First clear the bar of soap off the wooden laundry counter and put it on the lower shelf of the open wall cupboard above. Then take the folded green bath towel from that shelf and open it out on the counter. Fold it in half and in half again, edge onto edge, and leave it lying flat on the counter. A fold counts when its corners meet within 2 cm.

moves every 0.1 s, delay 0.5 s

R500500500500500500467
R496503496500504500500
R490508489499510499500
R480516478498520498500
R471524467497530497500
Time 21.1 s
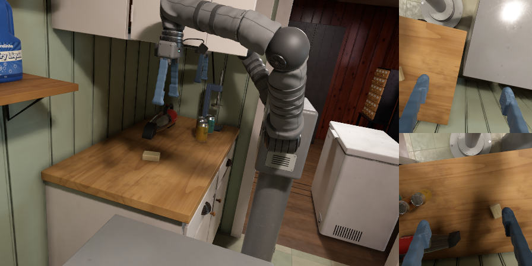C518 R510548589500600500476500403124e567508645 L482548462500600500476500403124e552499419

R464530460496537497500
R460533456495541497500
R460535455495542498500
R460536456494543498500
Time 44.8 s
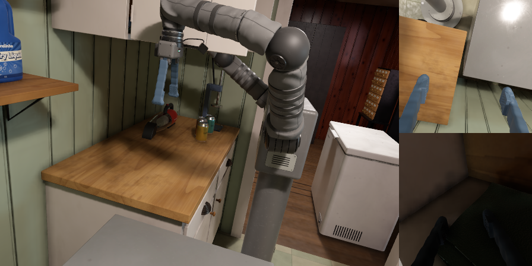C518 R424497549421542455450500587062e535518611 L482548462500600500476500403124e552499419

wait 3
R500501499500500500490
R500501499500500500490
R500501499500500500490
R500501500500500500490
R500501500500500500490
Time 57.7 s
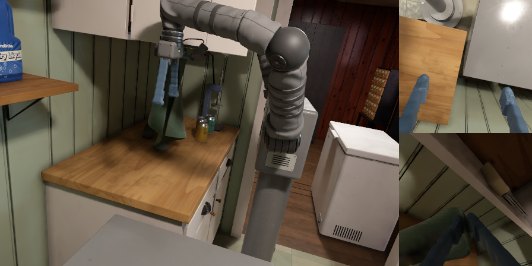C518 R478519585428524565521418554005e576484606 L482548462500600500476500403124e552499419

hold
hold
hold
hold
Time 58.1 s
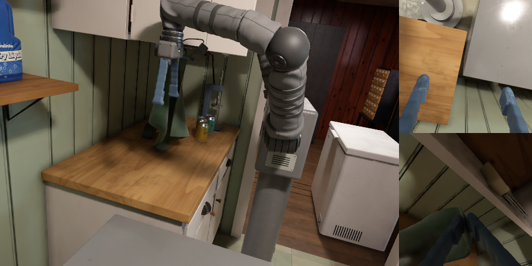C518 R478519585428524565521418554005e576484606 L482548462500600500476500403124e552499419

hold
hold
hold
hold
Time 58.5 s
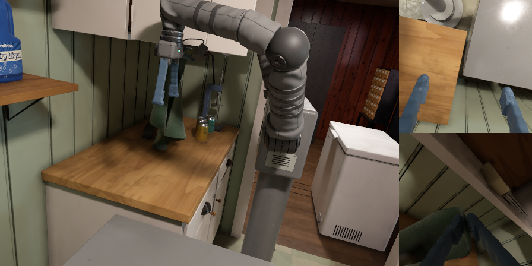C518 R478519585428524565521418554005e576484606 L482548462500600500476500403124e552499419

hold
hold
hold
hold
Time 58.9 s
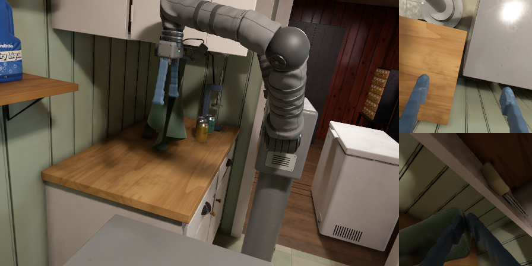C518 R478519585428524565521418554005e576484606 L482548462500600500476500403124e552499419

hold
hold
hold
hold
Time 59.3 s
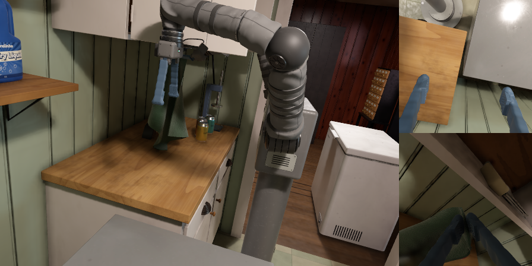C518 R478519585428524565521418554005e576484606 L482548462500600500476500403124e552499419

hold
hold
L500500499500501500500
L499501498501502500500
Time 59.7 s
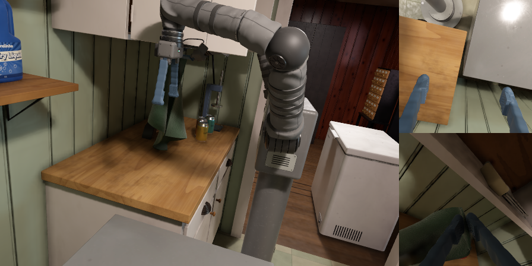C518 R478519585428524565521418554005e576484606 L482548462500600500476500403124e552499419

L499501497502505501500
L498502495503507501500
L498502494504510502500e504505491
L497503492504513502500e505506490
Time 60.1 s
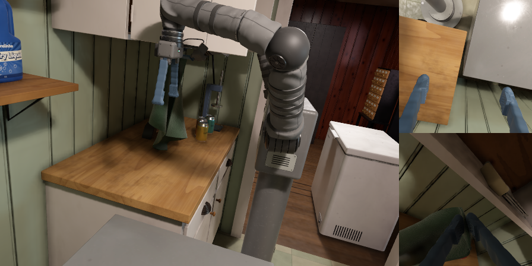C518 R478519585428524565521418554005e576484606 L482548462500600500476500403124e552499419

L497504490505516503500e507507488
L497505489506519503500e507510485
L496506488507521504500e507512483
L495507488508524505500e507515481
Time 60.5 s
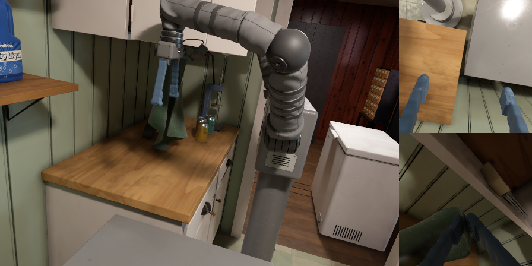C518 R478519585428524565521418554005e576484606 L481549461499600503470502405124e552500417

L494508487508526507500e508517479
L494509487509529508500e508519478
L493510487509531510500e509521477
L492512488509533512500e508523476
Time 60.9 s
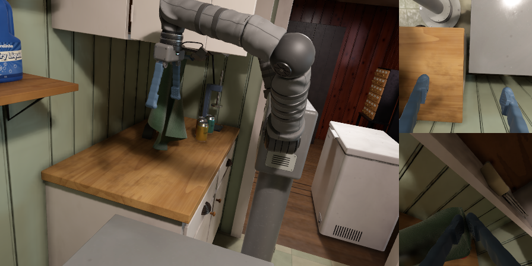C518 R478519585428524565521418554005e576484606 L480550458497600509453506412124e554503413

L492513489510535514500e508526475
L491515490510537516500e508529475
L491515492510538518500e507531475
L490516494510540520500e505533476
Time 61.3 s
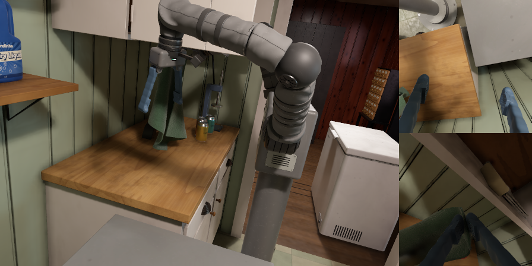C518 R478519585428524565521418554005e576484606 L479553454493598519429509430124e557508407

L489517497510541523500e504536477
L488518500510542525500e503538478
L487518503510542528500e501540479
L487518507510542531500e500542480
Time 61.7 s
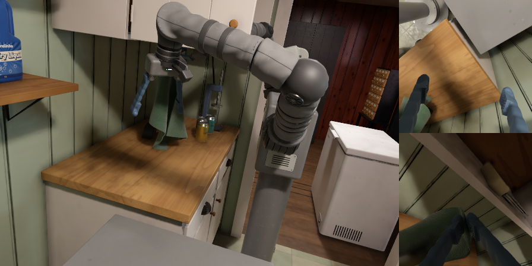C518 R478519585428524565521418554005e576484606 L477556451488594531410503457124e559514401

L486517511509542534500e498544482
L485517514509542537500e496546484
L485516519509541539500e493547486
L484515523508540542500e491547489
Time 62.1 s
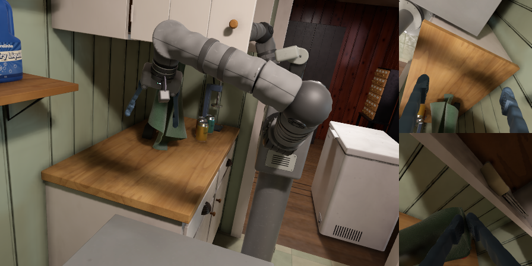C518 R478519585428524565521418554005e576484606 L473561450483587546402482497124e561525394

L484513527508539544500e488548492
L484511531508537547500e486548495
L485509535508535548500e484547497
L485508539508533550500
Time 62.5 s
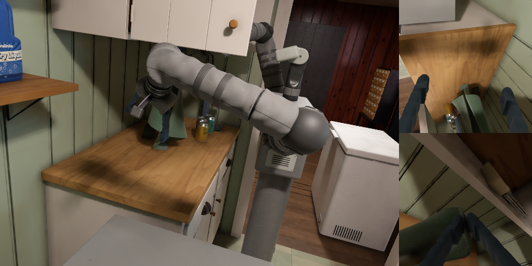C518 R478519585428524565521418554005e576484606 L469567453478575562421449535124e560538388

L486506543508531550500
L486506546508529551500e475545507
L487505549508526550500e472544511
L488507554508525549500e469542515
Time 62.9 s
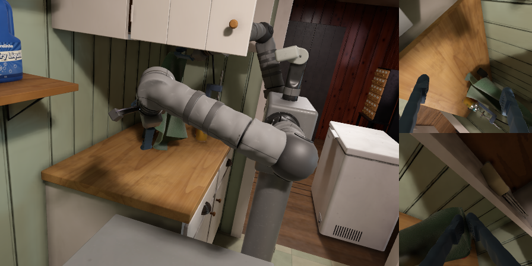C518 R478519585428524565521418554005e576484606 L464571462476557578479418553124e556556385

L490511561509524547500e463541521
L492517569509524542500e456539528
L496523574507524535500e452534534
L501528577505523527500e449526538
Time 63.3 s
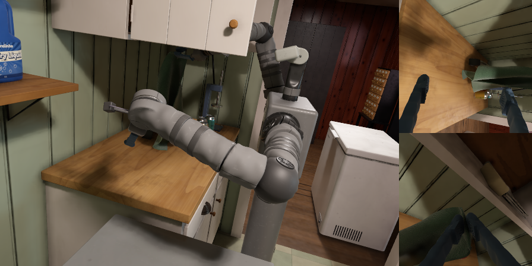C518 R478519585428524565521418554005e576484606 L460573473477541588532418547124e551566386

L506530576502522521500e450517540
L510531574500522516500e452508541
L514529570498521514500e454500542
L517528567497521514500e456494542
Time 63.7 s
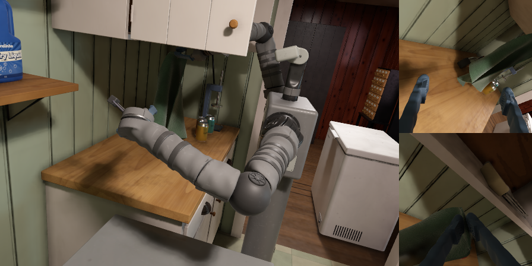C518 R478519585428524565521418554005e576484606 L456577491485524596576441527124e540579391

L518527563496521514500e459488542
L519526558495520515500e462484541
L519525552494519515500e466480540
L519523546493518515500e470477538
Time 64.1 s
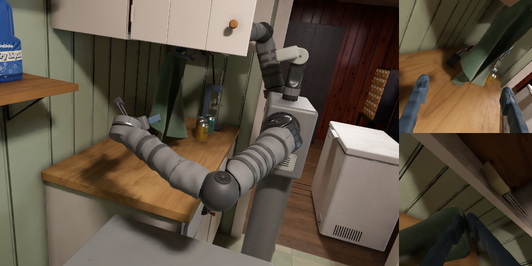C518 R478519585428524565521418554005e576484606 L457587517506521598592462503124e521586405

L518522539492517514500e473475536
L516521534492516514500e477474534
L513520528492514513500e480474532
L511519523493513513500e483474529
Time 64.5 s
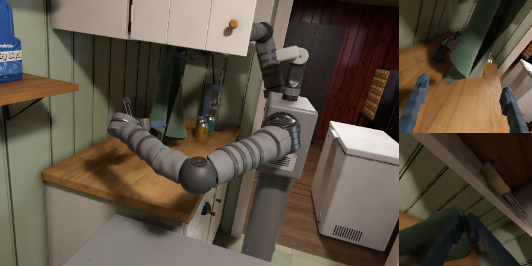C518 R478519585428524565521418554005e576484606 L461594533521526594595474486124e511584415

L509517518493512512500e486475526
L507515514494511511500e489476524
L505512511494509510500e491478521
L503511508495508508500e493481518
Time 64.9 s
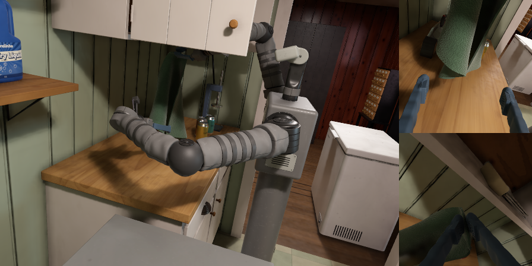C518 R478519585428524565521418554005e576484606 L467601547534539586594487469124e500575428

L502509506495506507500e495484515
L502507504496505506500e496487512
L501505502497504504500e497490508
hold
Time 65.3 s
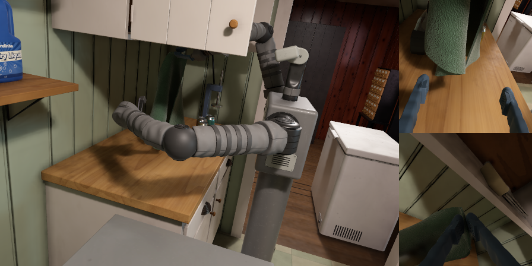C518 R478519585428524565521418554005e576484606 L469606552539549578591496458124e496568436

L500502501
hold
hold
hold
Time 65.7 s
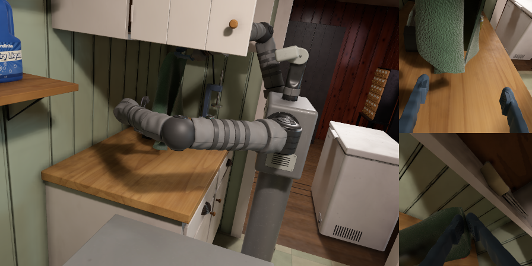C518 R478519585428524565521418554005e576484606 L470608553540554574588499453124e495565439

L501499500500499501460
L506495504500496501460
L513490509500491501460
L521484516500486500500
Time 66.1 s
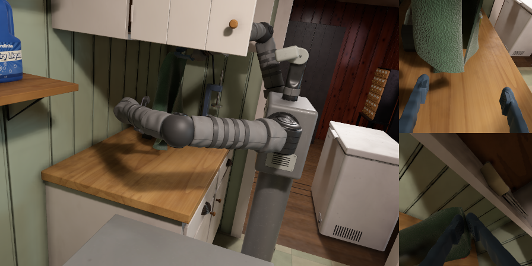C518 R478519585428524565521418554005e576484606 L470609554540556573587500452124e494563441

R501500500 L528479521500482500500
L528478521500482500460
L525480518501484500460
L517486511501489500472
hold
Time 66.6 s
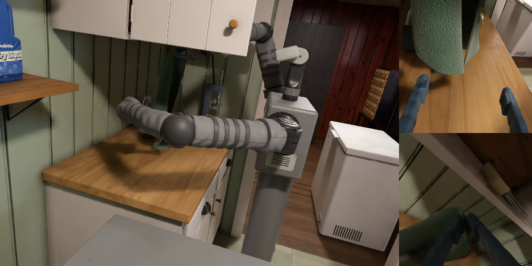C518 R478519585428524565521418554005e576484606 L472607555536556574590500456117e496562438

hold
hold
hold
hold
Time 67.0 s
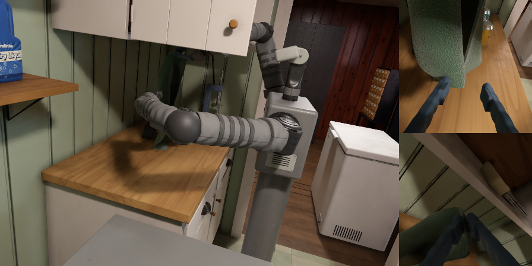C518 R478519585428524565521418554005e576484606 L479601561522557579596501473040e498556433

hold
hold
hold
hold
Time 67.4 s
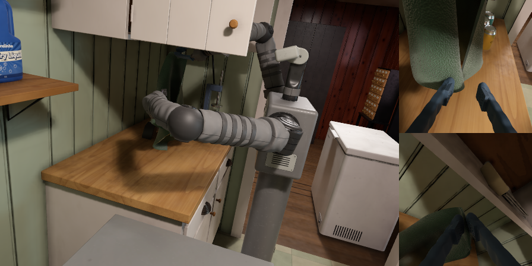C518 R478519585428524565521418554005e576484606 L481600562519556581597501476040e499555432

hold
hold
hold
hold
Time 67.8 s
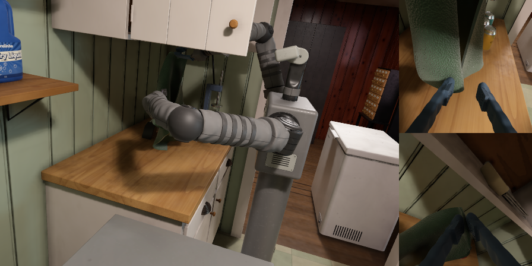C518 R478519585428524565521418554005e576484606 L481600562519556581597501476040e499555432

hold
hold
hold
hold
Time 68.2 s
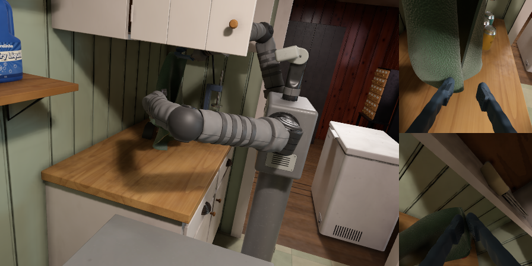C518 R478519585428524565521418554005e576484606 L481600562519556581597501476040e499555432

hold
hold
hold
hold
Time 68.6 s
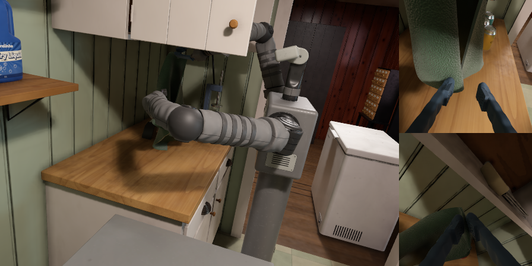C518 R478519585428524565521418554005e576484606 L481600562519556581597501476040e499555432

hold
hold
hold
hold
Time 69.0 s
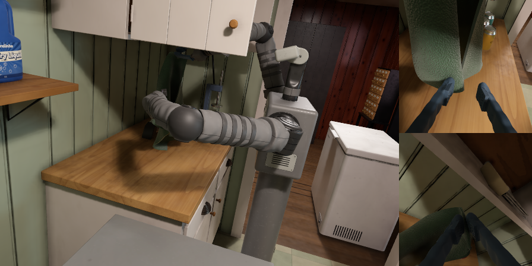C518 R478519585428524565521418554005e576484606 L481600562519556581597501476040e499555432

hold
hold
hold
L502491503
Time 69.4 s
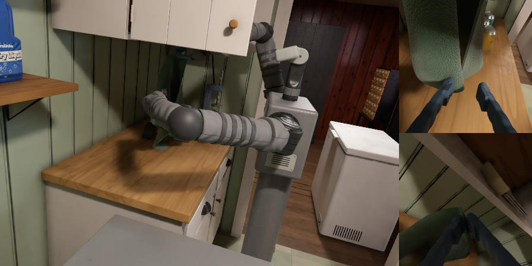C518 R478519585428524565521418554005e576484606 L481600562519556581597501476040e499555432

L505480507
L509465511e501477508
L512455514
L514451518
L515452523
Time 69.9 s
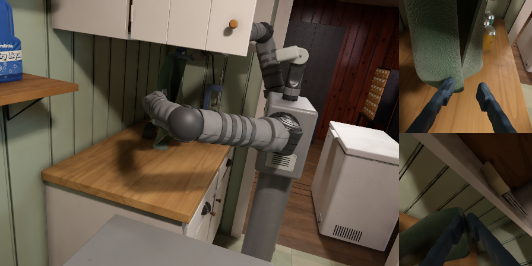C518 R478519585428524565521418554005e576484606 L481600562519556581597501476040e499555432

L515462530
L515474536
L513491537
L511507534
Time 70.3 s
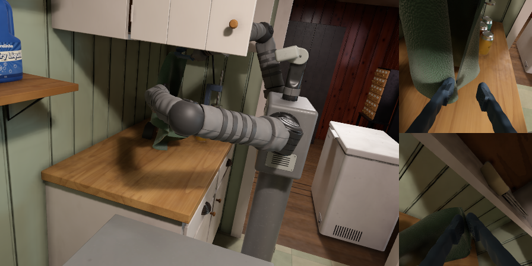C518 R478519585428524565521418554005e576484606 L483592565519556581597501476040e499550434

L505524522
L500538508e494515508
L497546497
L495548492
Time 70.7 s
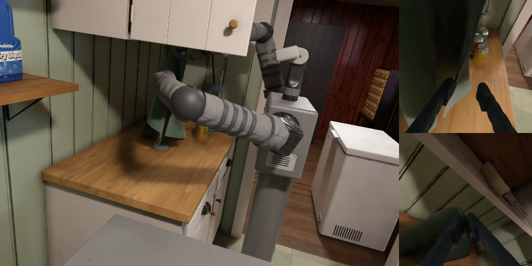C518 R478519585428524565521418554005e576484606 L487579573519556580597501476040e498542440

L495547490
L495545491
L495542491
L496540492
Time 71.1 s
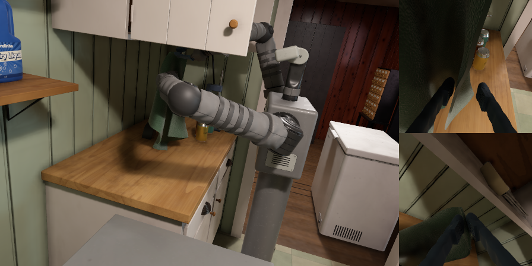C518 R478519585428524565521418554005e576484606 L489584581520556580597501476040e496543448

L496535493
L497530494
L497521495
hold
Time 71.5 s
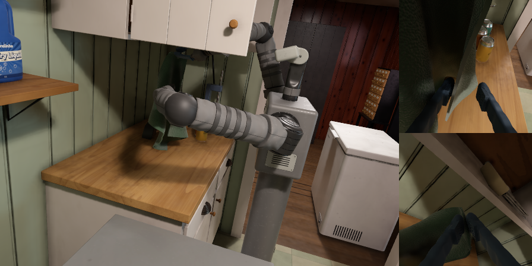C518 R478519585428524565521418554005e576484606 L487600578520556581597501476040e494552445

hold
L500501500
hold
hold
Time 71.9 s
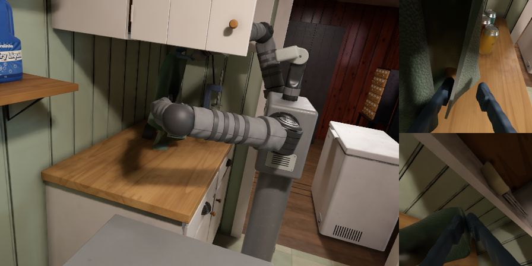C518 R478519585428524565521418554005e576484606 L486609576520556581597501476040e494557444

hold
hold
hold
hold
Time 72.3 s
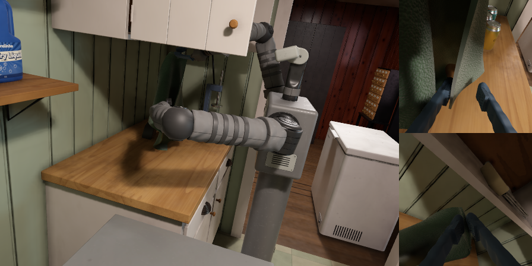C518 R478519585428524565521418554005e576484606 L486612576520556581597501476040e494559444

hold
hold
hold
hold
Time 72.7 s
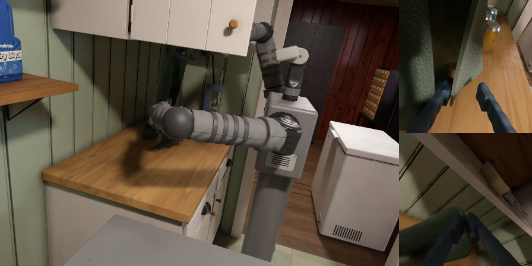C518 R478519585428524565521418554005e576484606 L486612576519556581597501476040e494559444

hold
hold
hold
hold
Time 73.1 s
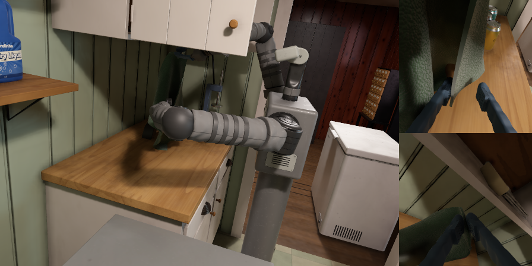C518 R478519585428524565521418554005e576484606 L486612576519556581597501476040e494559444

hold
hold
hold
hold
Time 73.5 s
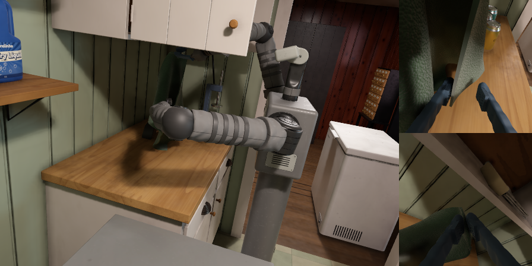C518 R478519585428524565521418554005e576484606 L486612576519556581597501476040e494559444

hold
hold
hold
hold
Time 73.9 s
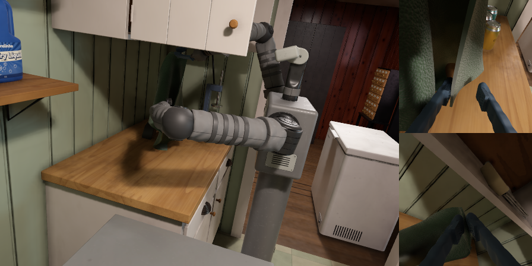C518 R478519585428524565521418554005e576484606 L486612576519556581597501476040e494559444

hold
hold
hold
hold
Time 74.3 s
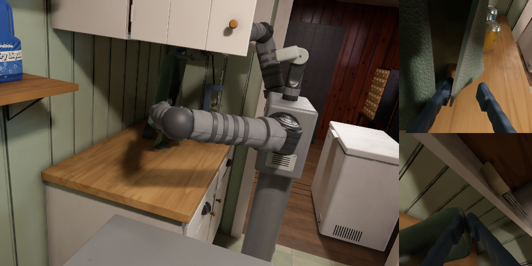C518 R478519585428524565521418554005e576484606 L486612576519556581597501476040e494559444

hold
L500500500500500500460
hold
hold
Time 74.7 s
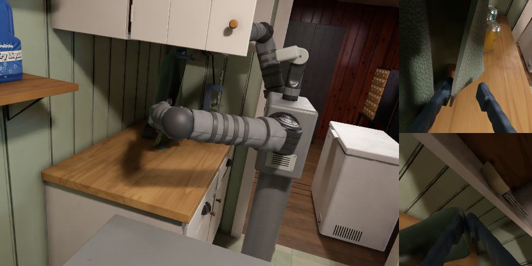C518 R478519585428524565521418554005e576484606 L486612576519556581597501476040e494559444

hold
hold
hold
hold
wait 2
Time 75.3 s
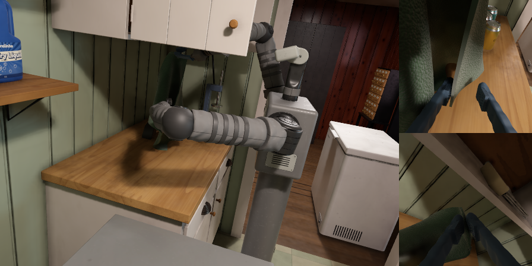C518 R478519585428524565521418554005e576484606 L486612576519556581597501476038e494559444

hold
hold
hold
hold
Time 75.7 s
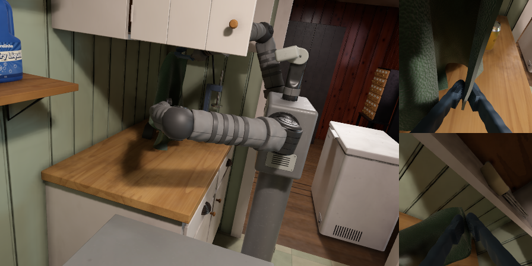C518 R478519585428524565521418554005e576484606 L486612576519556581597501476003e494559444

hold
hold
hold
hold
